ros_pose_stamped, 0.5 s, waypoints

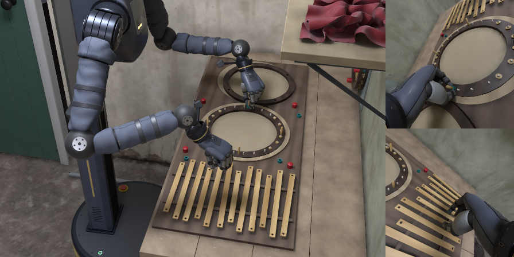R 431 -317 138, 0 0 -100, 100 -5 0, 13, tips 15 27 124, 15 66 125, 6 43 75, -10 40 66, -22 39 60. L 497 161 38, 0 1 -100, -60 80 0, 3, tips 15 -35 124, 16 -60 125, 7 -45 62, -10 -43 56, -22 -42 51. Base. Camera 541 -1525 1285, -12 76 -63, 99 15 -1
right_pose: {position: {x: 0.4309, y: -0.3174, z: 0.1384}, orientation: {x: 0.726, y: 0.688, z: -0.002, w: 0.000}}
right_gripper: {position: 0.0132}
right_thumb: {thumb_x: 0.0151, thumb_y: 0.0268, thumb_z: 0.1245}
right_index: {index_x: 0.0152, index_y: 0.0664, index_z: 0.1255}
right_middle: {middle_x: 0.0061, middle_y: 0.0435, middle_z: 0.0746}
right_ring: {ring_x: -0.0101, ring_y: 0.0400, ring_z: 0.0664}
right_little: {little_x: -0.0216, little_y: 0.0392, little_z: 0.0599}
left_pose: {position: {x: 0.4969, y: 0.1607, z: 0.0380}, orientation: {x: -0.318, y: 0.948, z: 0.003, w: 0.003}}
left_gripper: {position: 0.0026}
left_thumb: {thumb_x: 0.0151, thumb_y: -0.0350, thumb_z: 0.1241}
left_index: {index_x: 0.0156, index_y: -0.0600, index_z: 0.1251}
left_middle: {middle_x: 0.0066, middle_y: -0.0452, middle_z: 0.0625}
left_ring: {ring_x: -0.0099, ring_y: -0.0433, ring_z: 0.0557}
left_little: {little_x: -0.0217, little_y: -0.0417, little_z: 0.0506}
base: {forward: 0.0000, left: 0.0000, turn_left: 0.000}

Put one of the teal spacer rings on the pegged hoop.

right_pose: {position: {x: 0.4307, y: -0.3172, z: 0.1387}, orientation: {x: 0.726, y: 0.688, z: -0.002, w: 0.000}}
right_gripper: {position: 0.0135}
right_thumb: {thumb_x: 0.0152, thumb_y: 0.0264, thumb_z: 0.1245}
right_index: {index_x: 0.0149, index_y: 0.0670, index_z: 0.1255}
right_middle: {middle_x: 0.0060, middle_y: 0.0434, middle_z: 0.0746}
right_ring: {ring_x: -0.0102, ring_y: 0.0401, ring_z: 0.0655}
right_little: {little_x: -0.0214, little_y: 0.0392, little_z: 0.0601}
left_pose: {position: {x: 0.4971, y: 0.1606, z: 0.0387}, orientation: {x: -0.318, y: 0.948, z: 0.003, w: 0.003}}
left_gripper: {position: 0.0053}
left_thumb: {thumb_x: 0.0151, thumb_y: -0.0325, thumb_z: 0.1243}
left_index: {index_x: 0.0155, index_y: -0.0623, index_z: 0.1255}
left_middle: {middle_x: 0.0066, middle_y: -0.0452, middle_z: 0.0624}
left_ring: {ring_x: -0.0100, ring_y: -0.0435, ring_z: 0.0556}
left_little: {little_x: -0.0213, little_y: -0.0417, little_z: 0.0506}
base: {forward: -0.0001, left: 0.0000, turn_left: 0.000}
